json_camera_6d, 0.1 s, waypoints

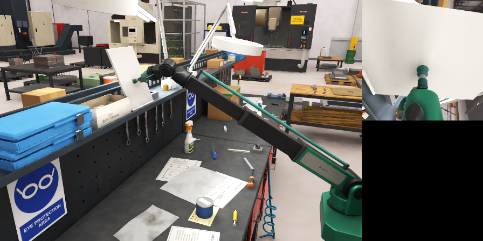R -222 -186 1328, -85 24 47, -46 -77 -44, 0. Camera 837, 1 -95 -32
{"arm": {"position": [-0.222, -0.186, 1.328], "rotation": [-0.255, 0.590, -0.766, -0.464, -0.770, -0.438], "gripper": 0.000}}

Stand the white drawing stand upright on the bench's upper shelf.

{"arm": {"position": [-0.222, -0.186, 1.328], "rotation": [-0.255, 0.585, -0.770, -0.477, -0.769, -0.426], "gripper": 0.040}}
